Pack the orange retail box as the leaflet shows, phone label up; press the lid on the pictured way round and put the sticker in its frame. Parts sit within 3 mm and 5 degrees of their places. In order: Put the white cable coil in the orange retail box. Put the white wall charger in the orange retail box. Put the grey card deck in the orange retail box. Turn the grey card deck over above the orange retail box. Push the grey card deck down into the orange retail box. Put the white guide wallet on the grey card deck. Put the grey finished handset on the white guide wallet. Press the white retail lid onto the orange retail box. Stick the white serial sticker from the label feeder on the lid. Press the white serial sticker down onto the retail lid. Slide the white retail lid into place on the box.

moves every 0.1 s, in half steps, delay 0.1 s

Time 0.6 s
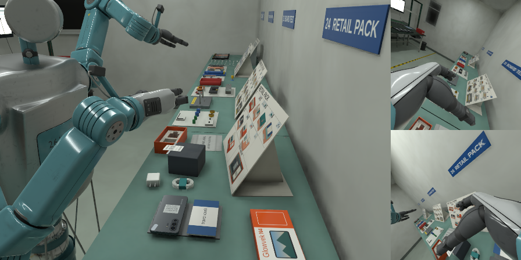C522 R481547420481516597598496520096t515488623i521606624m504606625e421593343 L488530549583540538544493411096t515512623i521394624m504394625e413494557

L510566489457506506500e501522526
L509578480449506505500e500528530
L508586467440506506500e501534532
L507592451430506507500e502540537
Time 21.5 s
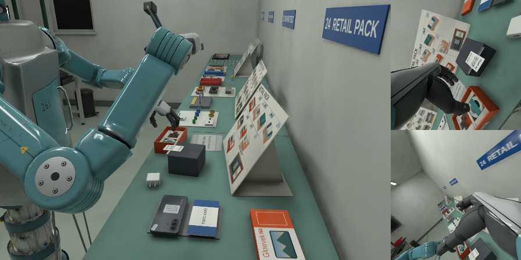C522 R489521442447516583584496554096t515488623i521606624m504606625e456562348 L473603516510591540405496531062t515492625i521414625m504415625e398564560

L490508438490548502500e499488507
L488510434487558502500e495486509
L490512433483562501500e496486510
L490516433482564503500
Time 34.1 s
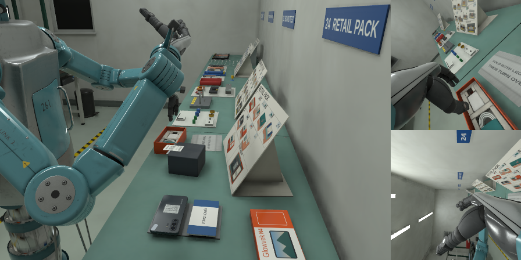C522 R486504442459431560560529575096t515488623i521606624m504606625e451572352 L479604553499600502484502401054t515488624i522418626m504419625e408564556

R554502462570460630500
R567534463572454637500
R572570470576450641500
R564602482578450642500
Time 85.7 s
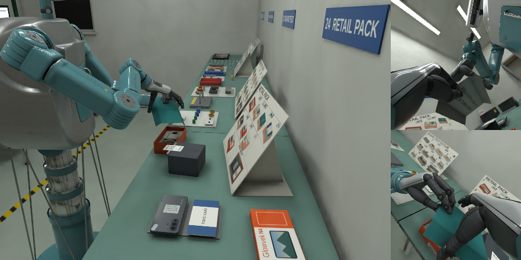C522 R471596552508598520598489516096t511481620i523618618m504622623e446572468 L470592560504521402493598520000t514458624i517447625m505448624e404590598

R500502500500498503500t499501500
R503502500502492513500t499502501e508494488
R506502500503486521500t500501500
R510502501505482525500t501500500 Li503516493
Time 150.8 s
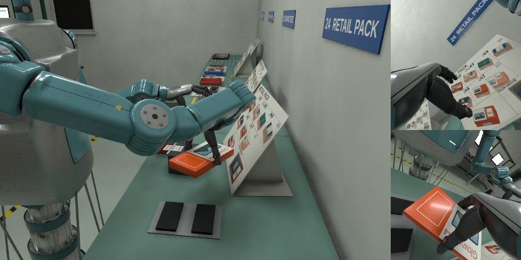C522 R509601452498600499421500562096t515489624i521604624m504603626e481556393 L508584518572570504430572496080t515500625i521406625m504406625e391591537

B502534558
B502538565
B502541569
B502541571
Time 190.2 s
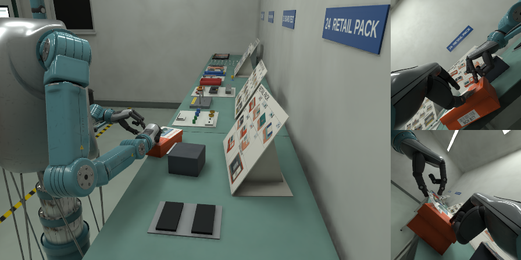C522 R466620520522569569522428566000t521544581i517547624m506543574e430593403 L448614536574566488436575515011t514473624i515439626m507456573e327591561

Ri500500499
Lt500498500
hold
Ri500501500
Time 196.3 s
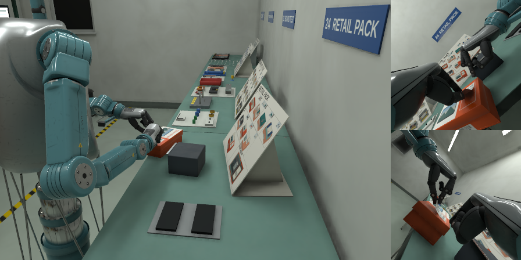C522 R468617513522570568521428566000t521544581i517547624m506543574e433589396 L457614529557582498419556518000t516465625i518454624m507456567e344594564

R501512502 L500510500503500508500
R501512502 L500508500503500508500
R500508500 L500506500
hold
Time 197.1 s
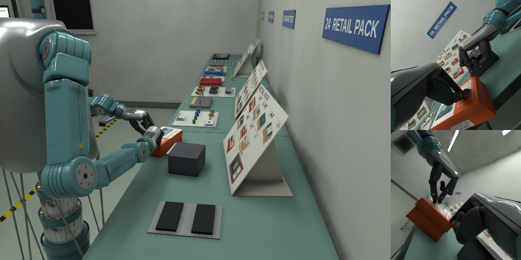C522 R468620513522569569521428566000t521544581i517547624m506543574e433590397 L457616529552586500416551519000t516465624i518454624m507456567e347594565

Ri499503501 Lt501500500
Li500498501
Ri500501500
hold
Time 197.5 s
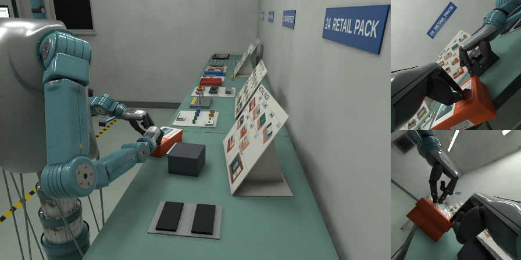C522 R468620513522569568521428566000t521544581i517549625m506543574e433590397 L457616529552586500416551519000t515465625i518452625m507456567e347594565

Lt500499500
Ri499502501
Ri499503501
Ri499502501
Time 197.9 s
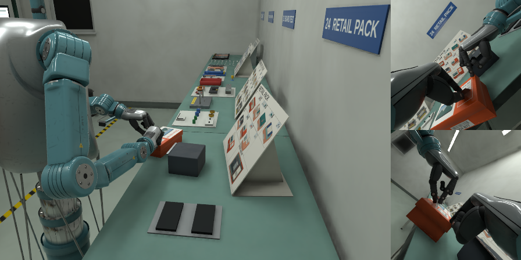C522 R468620513522569568521428566000t521544581i517548625m506543574e433590397 L457616529552586499416551519000t515465625i518451625m507456567e347594565

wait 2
Ri500501500
Ri500501500
Ri500501500
hold
Ri499502501
Ri499503501
Ri499502500
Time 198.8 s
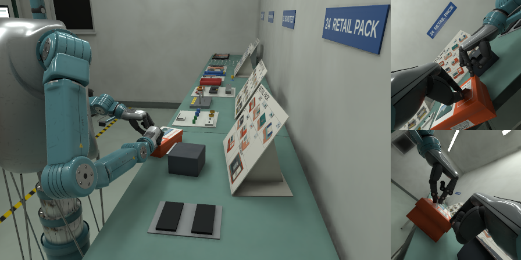C522 R468620513522569568521428566000t521544581i517548625m506543574e433590397 L457616529552586499416551519000t515465625i518451625m507456567e347594565

hold
Ri500500499
Ri500499500
hold
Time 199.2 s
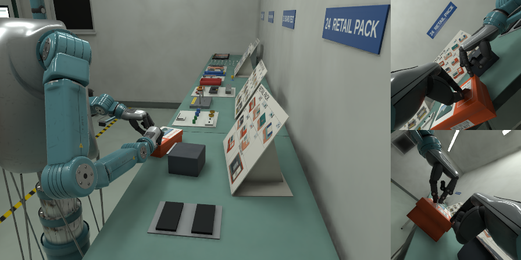C522 R468620513522570568521428566000t521544581i517550625m506543574e433590397 L457616529552586499416551519000t515465625i518451625m507456567e347594565

hold
Ri500498499 L504500499505500509500
L505500496509500518500i500499500
Ri500499500 L507500495511500524500t500501500
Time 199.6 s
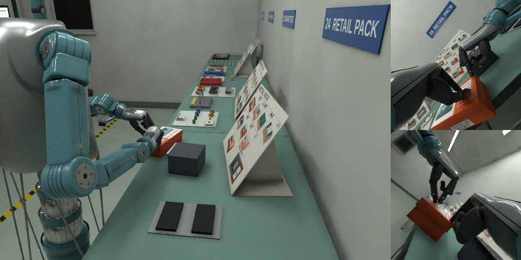C522 R468620513522569568521428566000t521544581i517549625m506543574e433590397 L457616529550587501415549520000t515465625i518451625m507456567e348594565

Ri499502501 L506500498511500526500t501502500i500498501
Ri500501501 L506502498511500524500t500503500i499496501
Ri500497499 L503502497509500520500t500503500i499494502
L501500497507500513500t500508500i498486501m500500503
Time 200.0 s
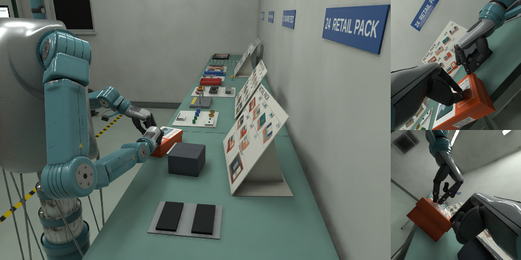C522 R468620513522570568521428566000t521544581i517550625m506543574e433590397 L458616528534594508408531523000t515467625i518452625m507456567e358593567

L502500499t501508499i498486501m500500505
Ri500497499 Li499491500m500500506
L500500500t502504500i499496500m500500502
Lm500500502
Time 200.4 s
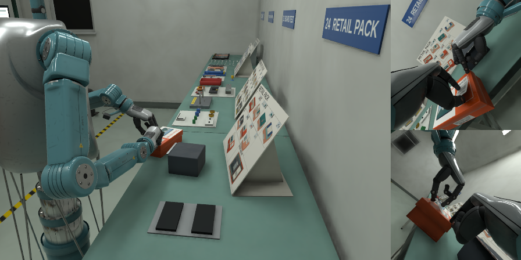C522 R468620513522569568521428566000t521544581i517549625m506543574e433590397 L458617528528595511406525524010t514473624i516439626m507456571e361592567

Ri500497499 Lm500500502
Lt500497500
hold
Lt499496500
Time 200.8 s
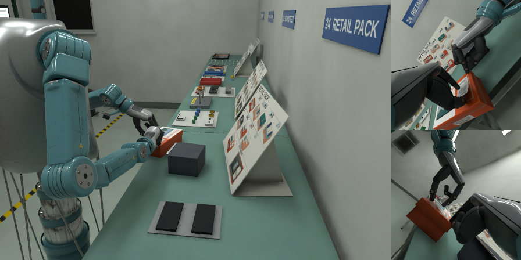C522 R468620513522569568521428566000t521544581i517548625m506543574e433590397 L458617528529595510406525524013t516476624i515438626m507457574e361592567

Lt499496500
Lt500496500
Lt500496500
hold
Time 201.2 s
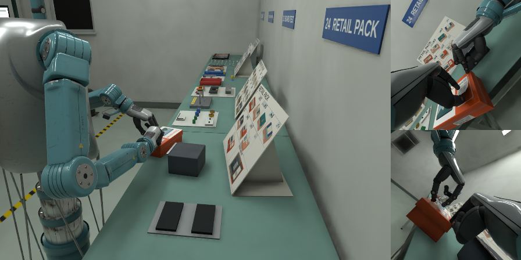C522 R468620513522569568521428566000t521544581i517548625m506543574e433590397 L458617528529595510406525524008t515471624i515438626m507456574e361593567

hold
hold
L504502499505500513500
R500506500 L507506495511500526500
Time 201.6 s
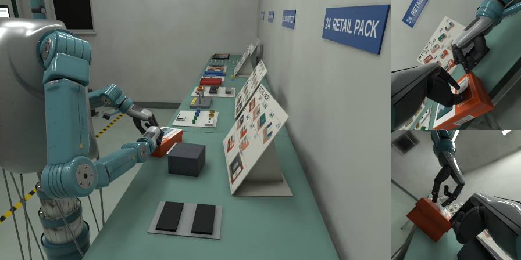C522 R468620513522569568521428566000t521544581i517548625m506543574e433590397 L458617528529595510406525524006t515468624i515438626m507456574e361593567

L507506495515500531500
L506504498515500531500
R500504500500500500500 L504504499511500526500
L501504497509500520500
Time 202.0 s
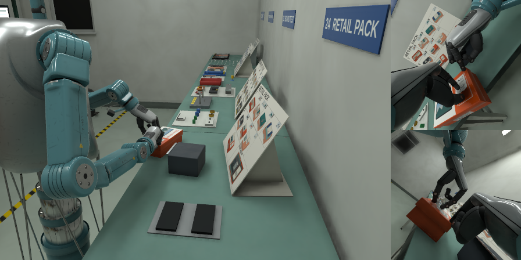C522 R468620513522569569521428566000t521544581i517548625m506543574e433590397 L458618528509598520403503525005t515468624i515438626m507456574e373591565

L499504498507500514500
L500506500504500511500
Li500501499
hold
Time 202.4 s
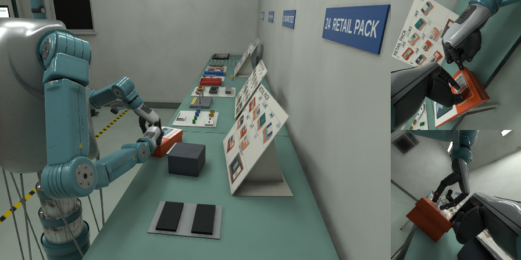C522 R468620513523569569521428566000t521544581i517548625m506543574e433590397 L459618528498597525404491525006t515468624i515438626m507456574e380589563

hold
hold
Lt499509500i501503500
Lt498511500
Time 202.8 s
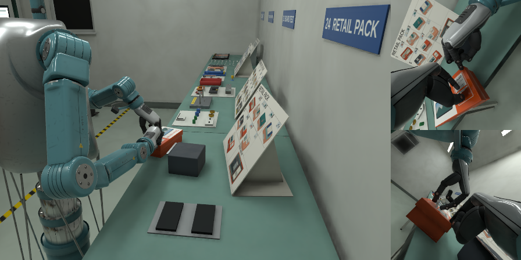C522 R468620513522569569521428566000t521544581i517548625m506543574e433590397 L459618528497597525404491525006t515468624i515438625m507456574e380589563

Lt499509500
Ri501497499 Li500502499
hold
hold
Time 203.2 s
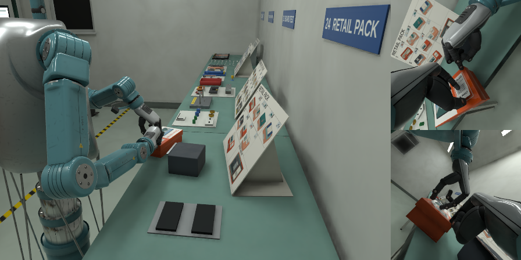C522 R468620513522569569521428566000t521544581i517548625m506543574e433590397 L459618528497597525404491525015t514478624i516440625m507456574e380589563

Ri500497499
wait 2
L496496501
L493488505
L484488508
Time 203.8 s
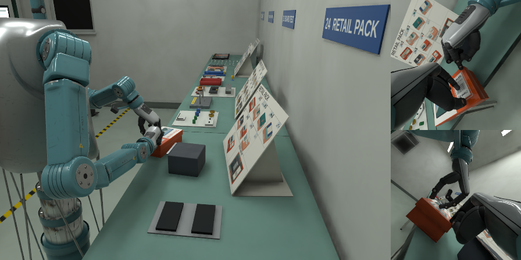C522 R468620513522569569521428566000t521544581i517548625m506543574e433590397 L458617528497597525404490525015t514478624i516441624m507456574e380589563

L472494512
L476504509
L487512505
L496514501
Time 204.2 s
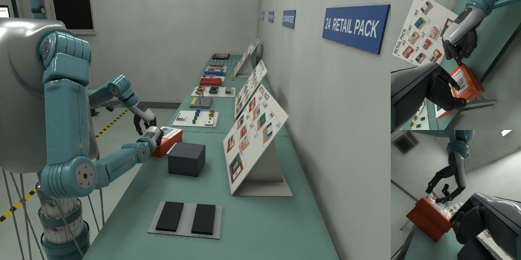C522 R468620513522569569521428566000t521544581i517548624m506543574e433590397 L453617530497597524404490525015t514478624i516441624m507456574e377589565

L500510500
L500506500
L500504500
L498494501
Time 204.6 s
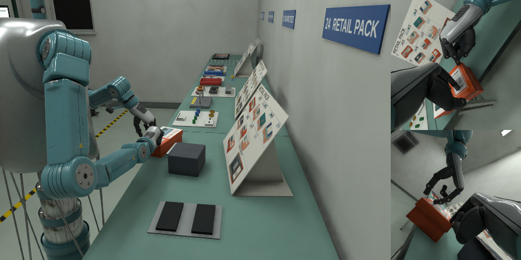C522 R468620513522569569521428566000t521544581i517548624m506543574e433590397 L453618530497597525404491525014t514478624i516441624m507456574e375590565

L496484501499500498500
R500494500 L487486507493502486500e464498524
R501484502 L476496511484504472500e419504535
R497478516i500498499 L469502513478506461500e388504538
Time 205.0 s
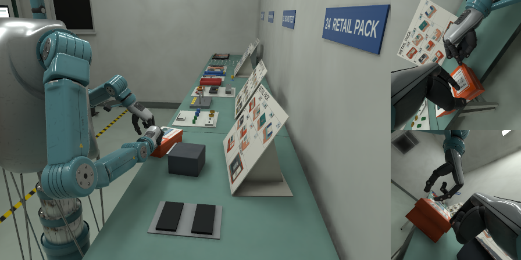C522 R468619513522569569521428566000t521544581i517546624m506543574e433589397 L452616530504598521403499526014t514478624i516441624m507456574e373590567

R496478529i500501500 L467504514476506458500
R493490539 L467504514476506458500
R493504541 L469506513477506459500
R495516527 L475514513476506458500
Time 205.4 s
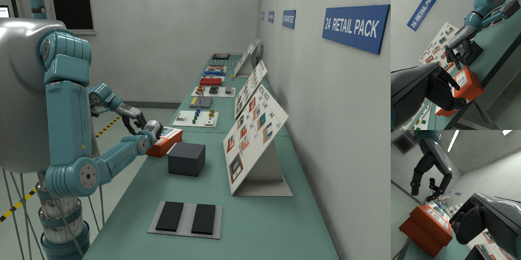C522 R467616520522569569521428566000t521544581i518545624m506543574e433592401 L446616533534594504409532528014t514478624i516441624m507456574e348589573

R498518511 L483526511476506458500
R501516502 L487536507476506458500
R500514500 L491540503478506457500
R500508500 L492540503480506461500
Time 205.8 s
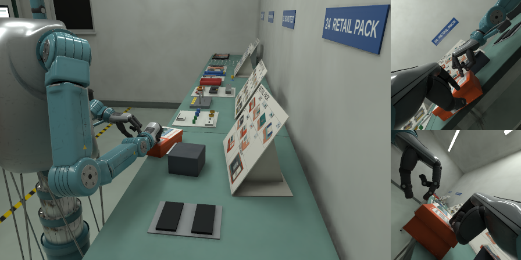C522 R467619522522569569521428566000t521544581i518545624m506543574e432594405 L443621534561578487426562523014t514478624i516441624m507456574e330587571

R500502500 L493534505481504464500
R499490498i499502501 L497520503488502479500
R499476492i499503501 L500506500495500493500
R498460475i500502501 L502500499499500498500
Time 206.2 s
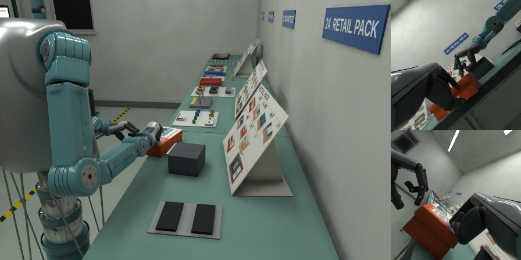C522 R466618522522569569521428566000t521544581i518546624m506543574e432594405 L442627534575562478441578518014t514478624i516441624m507456574e327590563

R497454456i500502501
R494454441
R492460437
R496476459
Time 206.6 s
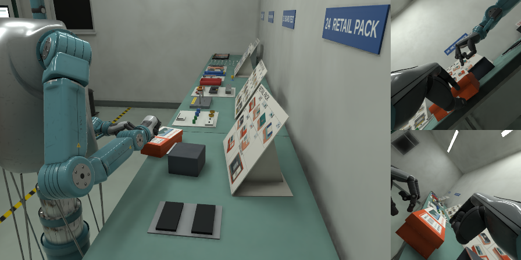C522 R466608512522569568521428566000t521544581i518548624m506543574e432589396 L442627534576561478441579518014t514478624i516441624m507456574e327591562

R499492485
hold
hold
R503486480 L509500495500498500500
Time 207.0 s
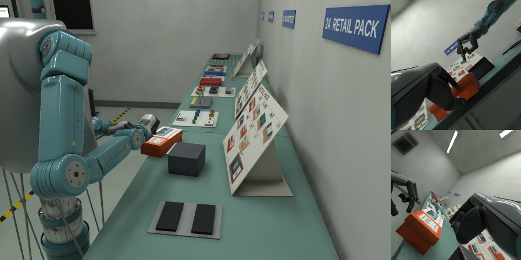C522 R465606508522569569521428566000t521544581i518548624m506543574e431585390 L442627534576562478441579518014t514478624i516441624m507456574e327591562

R506470457 L518500491500496500500
R508462444 L523498492500496500500
R508460440 L523500492500496500500
R506458440 L523500492500494500500
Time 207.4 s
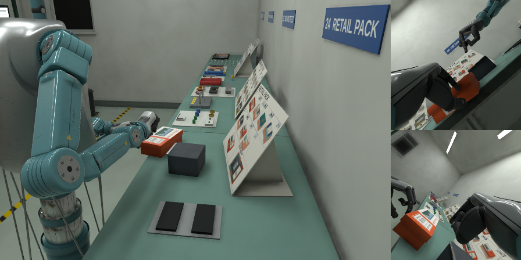C522 R467600499522569569521428566000t521544581i518548624m506543574e432578383 L446626533576562479441579516014t514478624i516442624m507456574e329592560

R508458440 L524500491
R508460440 L524500491500496500500
R508472457 L523500494500496500500
R504488482 L513500495500496500500
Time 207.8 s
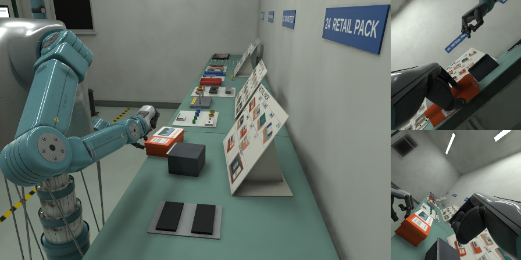C522 R468591486522569569521428566000t521544581i518548624m506543574e432563371 L451627531577561482440579514014t514478624i516442624m507456574e333595556

hold
R500500500
hold
Lt501497500i499487502
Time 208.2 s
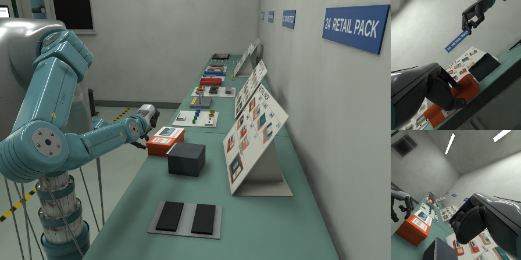C522 R469590485522569569521428566000t521544581i518548624m506543574e431560370 L452626531577561483440579513014t514478624i516442624m507456574e334596555

L508500499t501503500i499478502
L514498497t501509500i499470500
L516496496t501515500i501468498
L513496495t500518500i501468496
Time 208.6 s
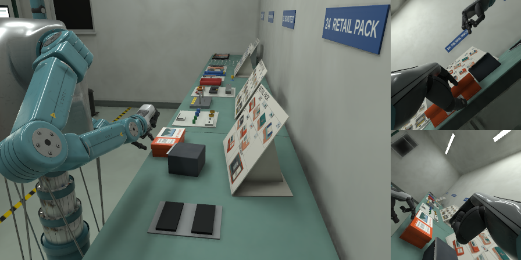C522 R469590485522569569521428566000t521544581i518548624m506543574e431560370 L454626530577561483440579513030t515483624i515419625m507456574e335596554

L498496501t500518500i500482499
L480494505t500515500i499496501
L467490510i499505503
L464484511
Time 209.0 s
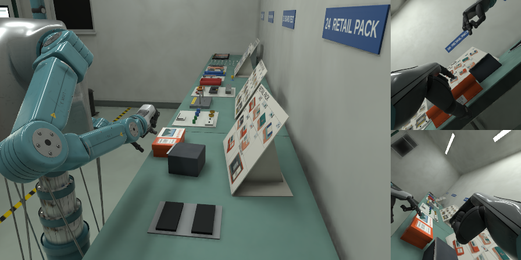C522 R469590485522569569521428566000t521544581i518548624m506543574e431560370 L452625531577561483440579513062t515504625i515397624m507456574e334596555

L467478510
L471468508
L476446509
L479428512501498502500
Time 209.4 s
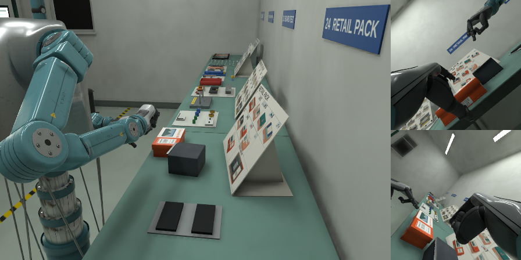C522 R469590485522569569521428566000t521544581i518548624m506543574e431560370 L445619533577562483440579513062t515506625i515400626m507456574e327593557

L488424536499490504500
L497430563498482507500
L503436580499476509500
L504444588499472509500
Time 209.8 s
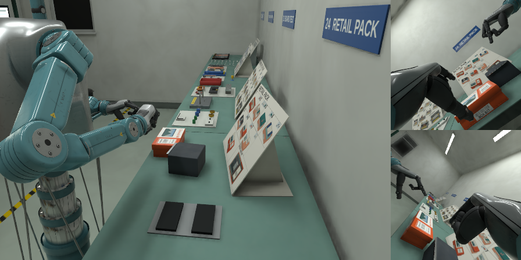C522 R469590485522569569521428566000t521544581i518548624m506543574e431560370 L443603543575565490436576507062t515506625i515401626m507456574e321588562

L505450592499470509500
L504456590500470506500
L504466571501476504500
L504480545501484502500
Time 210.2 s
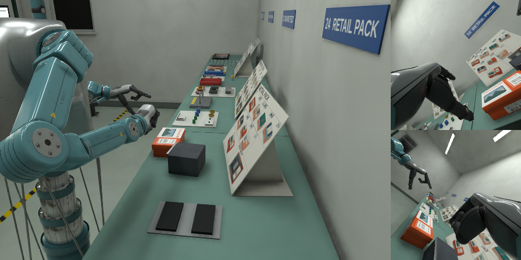C522 R469590485522569569521428566000t521544581i518548624m506543574e431560370 L443593562572569505431572493062t515506625i515401626m507456574e321587563

L502492523501492502500
L501498508
hold
hold
hold
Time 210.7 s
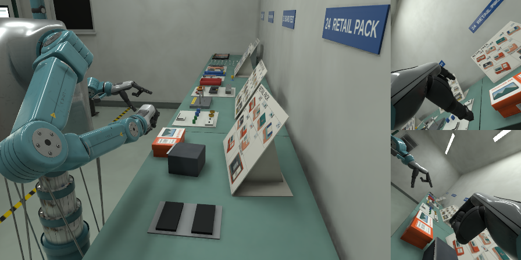C522 R469590485522569569521428566000t521544581i518548624m506543574e431560370 L444591567571570508431571489062t515506625i515401626m507456574e322587564

Rt500501506i499509502m500500504
Rt498493527i499522505m499505523
Rt496470542i500545503m498528544
Rt494447535i503549499m499552544
Rt496452517i502533497m500552527
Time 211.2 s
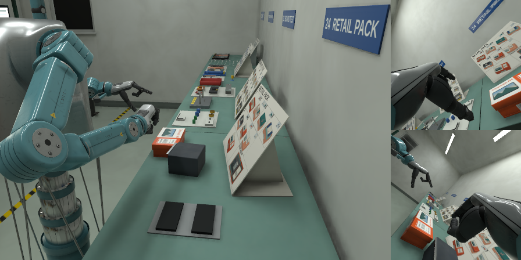C522 R469590485522569569521428566021t518530615i517577629m505556609e431560370 L444591567571570508431571489062t515506625i515401626m507456574e322587563

Rt498470502i502520496m499537509
Rt500488498i502509497m500519500
Rt500495499m500509500
hold
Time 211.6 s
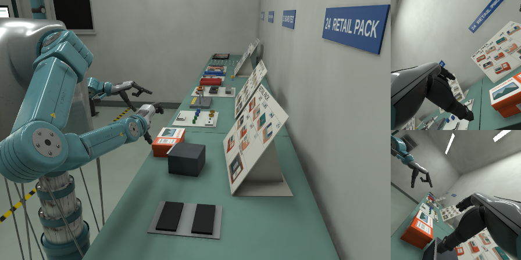C522 R469590485522569569521428566096t515490624i520603625m504604625e431560370 L444591567571570508431571489062t515506625i515401626m507456574e322587563

Ri501503499
hold
hold
hold
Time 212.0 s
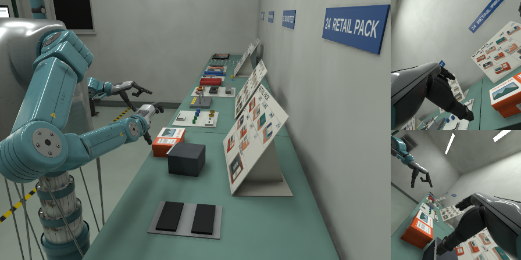C522 R469590485522569569521428566096t515488623i521603625m504606626e431560370 L444591567571570508431571489062t515506625i515401626m507456574e322587563

hold
hold
hold
hold
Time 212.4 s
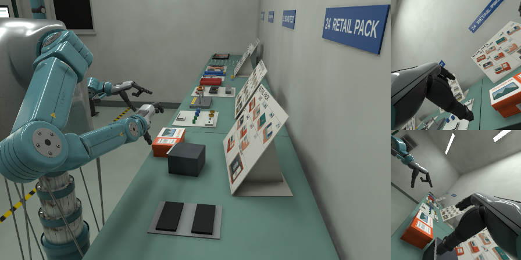C522 R469590485522569569521428566096t515488623i521603625m504606626e431560370 L444591567571570508431571489062t515506625i515401626m507456574e322587563

done
